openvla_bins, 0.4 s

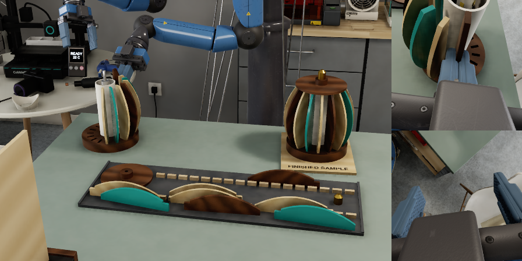R -367 -273 1787, 16 98 -10, -67 4 -74, 94. L -222 -135 1645, -30 84 -46, -93 -14 34, 5. Base. Camera 1593, -2 -90 -43

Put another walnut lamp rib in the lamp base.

128 128 128 128 128 128 255 128 134 131 128 128 128 0 128 128 128
